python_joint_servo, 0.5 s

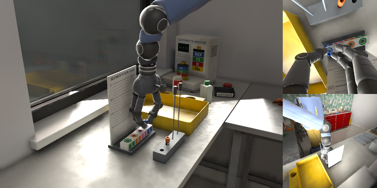R joints 112 21 -127 95 -59 17 91, 817 -99 70, 1 0 -100, 32 95 0, 15, tips 0 -17 177, 15 25 178, -15 14 179. Torso joints 618. Camera 357 650 500, 51 -79 -35, -84 -54 -1
arm.servo_j([1.953, 0.367, -2.216, 1.666, -1.038, 0.293, 1.591])
arm.gripper.move(0.015)
arm.move_thumb(0.000, -0.017, 0.177)
arm.move_index(0.015, 0.025, 0.178)
arm.move_middle(-0.015, 0.014, 0.179)
torso.move(0.618)

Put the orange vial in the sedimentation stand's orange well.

arm.servo_j([1.969, 0.290, -2.133, 1.675, -1.123, 0.322, 1.935])
arm.gripper.move(0.030)
arm.move_thumb(0.000, -0.026, 0.177)
arm.move_index(0.015, 0.028, 0.179)
arm.move_middle(-0.015, 0.026, 0.178)
torso.move(0.616)
